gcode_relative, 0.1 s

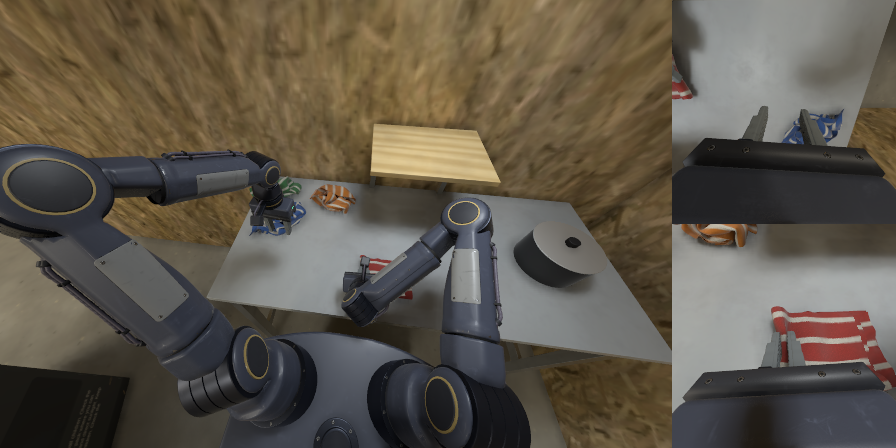R 399 -35 36, 76 -6 -64, 1 -99 11, 10. L 429 238 182, 0 0 -100, 9 100 0, 45. Base. Head 8 52. Camera 47 11 730, 61 9 -79, 14 -99 0

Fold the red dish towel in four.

T1 G91 G1 X0.4 Y-3.6 Z7.4 A0.3 B0.3 C0.0 S5.2
